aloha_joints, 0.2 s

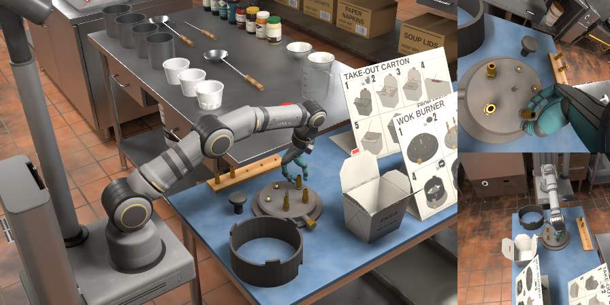R joints 4 58 5 46 7 85 -129, 581 -3 952, 22 -30 -93, -55 75 -37, 24, tips 13 21 104, 20 57 106, 5 57 105. Torso joints 576. Base. Camera -234 -1020 1906, 42 72 -55, 85 -53 -5
[0.076, 1.006, 0.095, 0.810, 0.130, 1.490, -2.247, 0.30, 0.013, 0.021, 0.104, 0.020, 0.057, 0.106, 0.005, 0.057, 0.105, 0.576, 0.000, 0.000, 0.000]

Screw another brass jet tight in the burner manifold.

[0.065, 1.032, 0.134, 0.768, 0.013, 1.577, -2.638, 0.22, 0.013, 0.026, 0.104, 0.020, 0.051, 0.106, 0.005, 0.052, 0.105, 0.576, 0.000, 0.000, 0.000]
